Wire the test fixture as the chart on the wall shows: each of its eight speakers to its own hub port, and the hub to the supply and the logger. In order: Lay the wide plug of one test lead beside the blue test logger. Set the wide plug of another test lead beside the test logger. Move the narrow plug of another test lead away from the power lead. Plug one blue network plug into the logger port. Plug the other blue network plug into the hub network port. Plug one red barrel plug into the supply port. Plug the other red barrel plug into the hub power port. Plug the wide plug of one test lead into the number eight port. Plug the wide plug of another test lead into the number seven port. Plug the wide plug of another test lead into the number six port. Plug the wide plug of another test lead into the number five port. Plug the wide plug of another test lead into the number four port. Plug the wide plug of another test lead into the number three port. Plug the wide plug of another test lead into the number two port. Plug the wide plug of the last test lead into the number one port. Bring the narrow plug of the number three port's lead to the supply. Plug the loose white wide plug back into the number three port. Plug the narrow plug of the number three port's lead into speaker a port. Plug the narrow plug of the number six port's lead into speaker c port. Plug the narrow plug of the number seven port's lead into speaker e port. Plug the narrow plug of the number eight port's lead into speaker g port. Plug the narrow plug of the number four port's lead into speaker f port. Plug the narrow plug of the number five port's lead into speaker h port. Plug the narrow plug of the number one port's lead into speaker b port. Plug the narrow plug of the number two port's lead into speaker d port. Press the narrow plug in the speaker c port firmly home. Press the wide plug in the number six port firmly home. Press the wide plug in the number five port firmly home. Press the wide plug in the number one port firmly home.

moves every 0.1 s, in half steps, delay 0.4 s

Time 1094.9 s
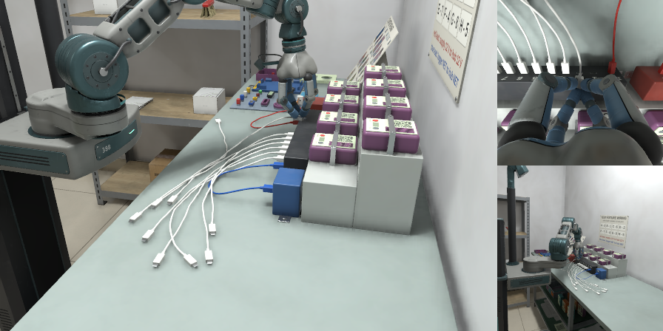C526 R536595530514599496585490552012t500479657i515500658m500510657r492500657e469511495

Rt500494501i502500500
Rt500495501i502500500
Ri502500500
Ri502500499
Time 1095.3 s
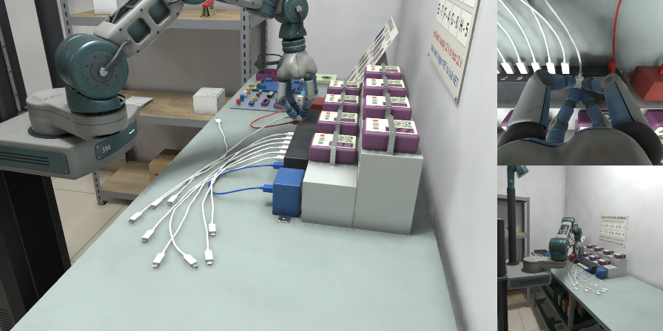C526 R536595530514599496585490552016t500476656i517500658m500510657r492500657e469511495

Ri502500500
Ri502500500
R498504499501500498500i502500500
R497506501499500493500i502500500
R496506500496500487500i502500500
R495508502494500477500i502500500
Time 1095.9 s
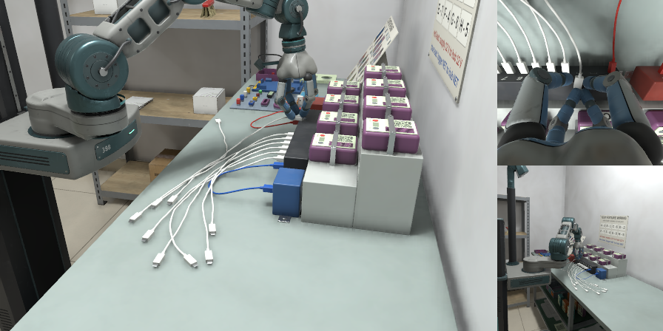C526 R536595530514599496585490552021t500470658i521500657m500510657r492500657e469511495

R492508503493500470500i502500500
R490510502491500464500i502500500
R491510500490500463500i502500500
R493510501490500466500i503500500
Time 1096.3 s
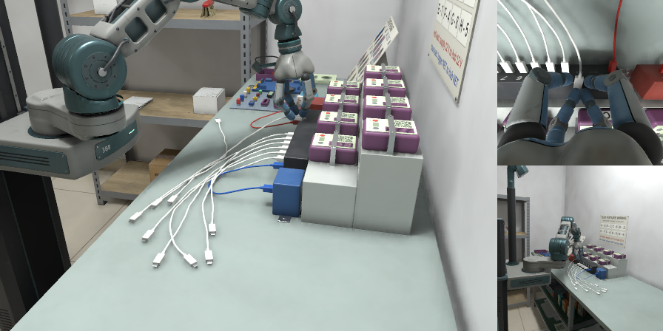C526 R536595531524597494583483552022t500470658i523500657m500510657r492500657e464509496

R495510502492500471500i503500500
R496508500493500478500i503500500e476512512
R497508501495500488500
R498506499498500495500
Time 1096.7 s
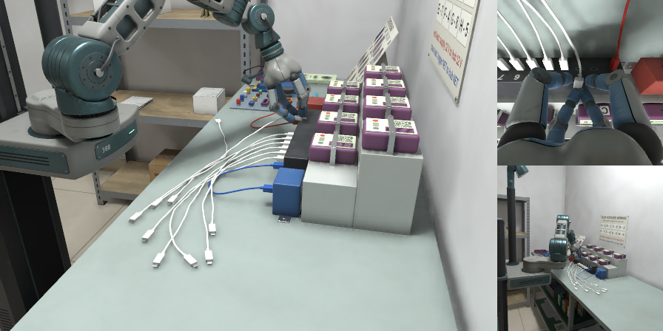C526 R535595531548587488576465554022t500470658i526500657m500510657r491500657e455507498

hold
hold
Rt500505500i495500500m500496500r503500501
hold
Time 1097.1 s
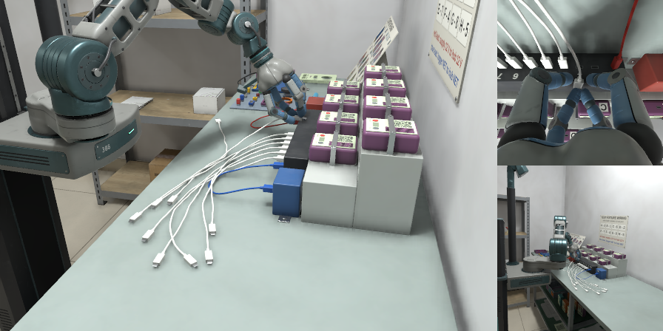C526 R534596531557581486572459555022t500470658i528500657m500510657r491500657e452509500

Rt500505500i495500500r503500500
Rt500505500i495500500
Rt500500499i495500500
Ri495500500
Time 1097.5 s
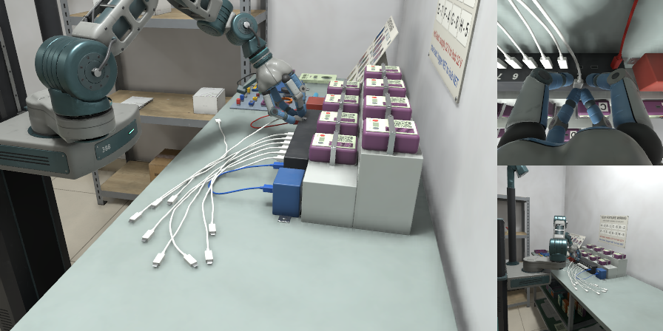C526 R534595531558580486572458555019t500473658i525500657m500511659r490500659e452509500

Rt500506498i493500497m500488494r512500494
R498506499t500508498i493500496m500487493
R496504500
R490502502r513500493
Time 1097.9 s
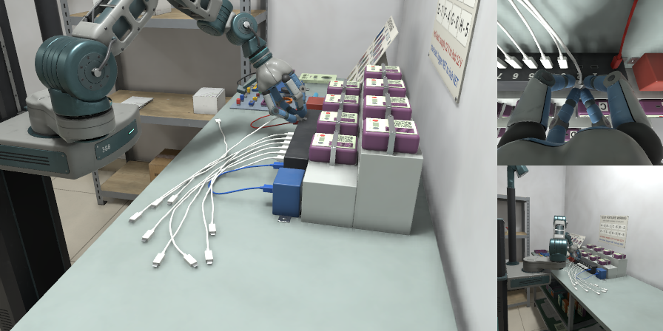C526 R534595531558580486572458555018t500474657i521500658m500511660r490500659e452509500

R482498504t500507497i492500496m500486493r514500492
R477496506t500508497i491500496m500485492r515500492
R478494504i490500495m500484491r516500491
R481496502t500509496i489500494m500483490r517500490
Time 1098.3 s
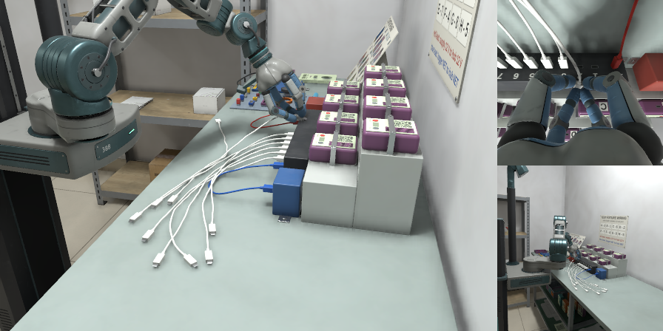C526 R534595531558580486572458555014t500477657i520500657m500510659r490500659e452509500

R486496502t500510496i488500494m500482490r518500490
R492498503i487500494m500481489r519500489
Rt500511495i486500493m500480488r520500488
Rt500512495i485500493m500478487r521500487
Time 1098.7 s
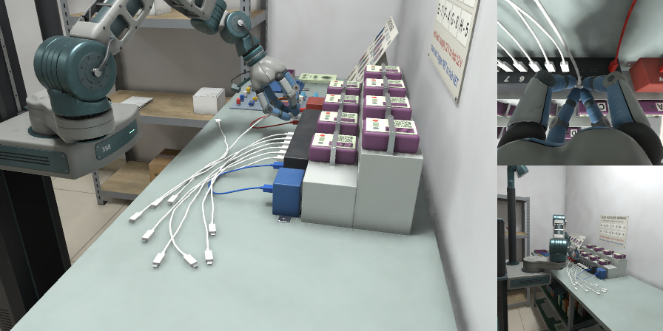C526 R529595532557581486572458555013t500477657i519500656m500510659r491500659e449507500

Rt500513494i484500492m500477486r522500486
Ri483500491m500476485r524500485
Rm500505500r495500500
hold
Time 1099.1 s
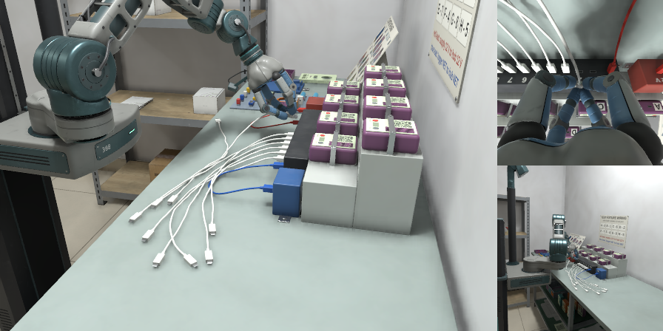C526 R528594532557581486572458555013t500478657i519500656m500510659r491500659e448507500

Rm500513505r489500504
Rt500512495m500513505r487500505
Rm500513504r487500504
Rm500514504r486500504
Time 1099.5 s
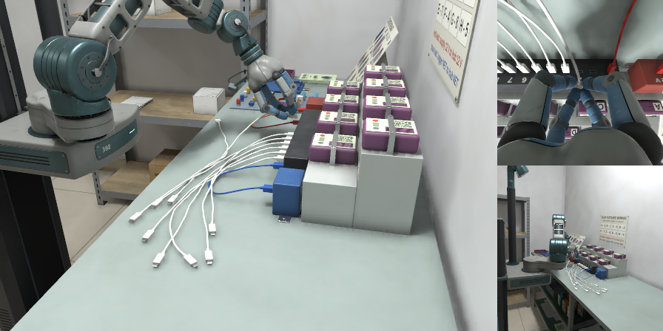C526 R528594532557581486572458555016t500478657i519500656m500513659r488500659e448507500

Rm500514503r486500503
Rm500514503r486500503
Rm500514502r486500502
Rm500514501r486500501
